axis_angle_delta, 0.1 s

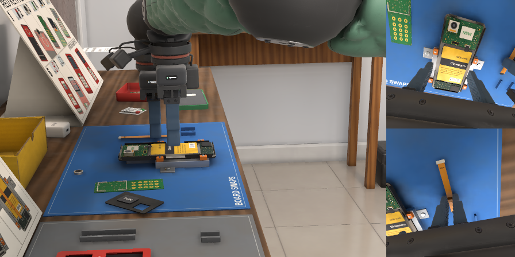R 647 -341 16, 0 0 -100, -17 -99 0, 10. L 635 -207 51, 0 0 -100, -15 -99 0, 67. Camera 798 806 364, -18 -94 -29, -98 20 -2

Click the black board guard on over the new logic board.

right position: 0.0 0.0 0.0; gripper: 0.0
left position: 0.7 1.3 0.5; rotation: 0.01 0.01 1.00 5.0
